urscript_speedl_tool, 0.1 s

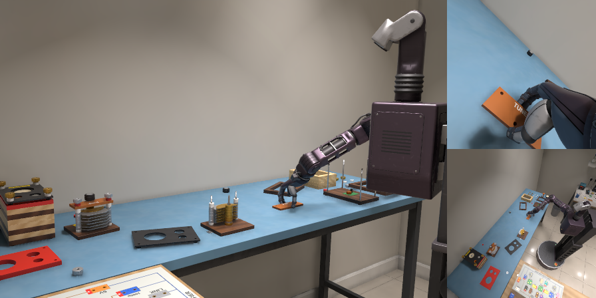R 258 443 1536, 0 100 0, -59 0 81, 41, tips 13 12 104, 20 66 105, 5 66 105, -8 33 50, -17 31 48. Base. Camera 455, 0 15 99, 100 -1 0

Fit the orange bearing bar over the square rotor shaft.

speedl(in_tool([0.005, 0.003, -0.059, 0.00, 0.00, 0.00]), a=5)
rq_move(171)
set_thumb([0.000, 0.000, 0.000])
set_index([0.000, 0.000, 0.000])
set_middle([0.000, 0.000, 0.000])
set_ring([0.000, 0.000, 0.000])
set_little([0.000, 0.000, 0.000])
set_base([0.000, 0.000, 0.00])
